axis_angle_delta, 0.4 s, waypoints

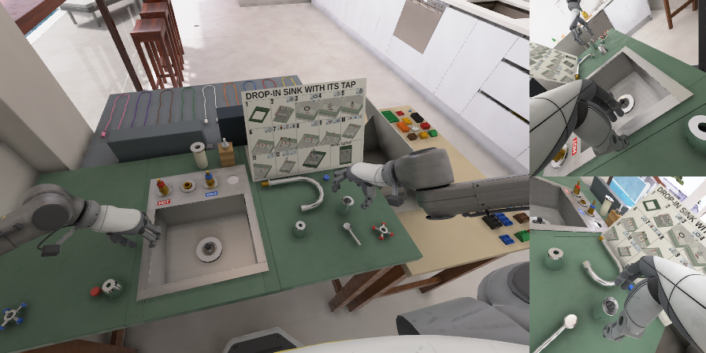R 462 -343 934, 1 1 -100, 86 51 1, 75, tips 11 6 134, 26 96 135, 7 97 135, -11 44 71. L 465 259 887, 0 0 -100, 0 100 0, 34, tips 14 -26 134, 25 -76 135, 7 -75 135, -11 -44 71. Base. Head -12 50. Camera 129 -16 1496, 63 -13 -77, -21 -98 0

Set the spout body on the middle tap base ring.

right position: 0.0 0.0 0.0; gripper: 7.5; thumb: 0.0 0.1 0.0; index: 0.0 -0.1 0.0; middle: 0.0 0.0 0.0; ring: 0.0 0.0 0.0
left position: 0.0 0.0 0.0; gripper: 3.4; thumb: 0.0 0.0 0.0; index: 0.0 0.0 0.0; ring: 0.0 0.0 0.0
base: 0.0 0.0 0.0
head: -0.1 -0.1
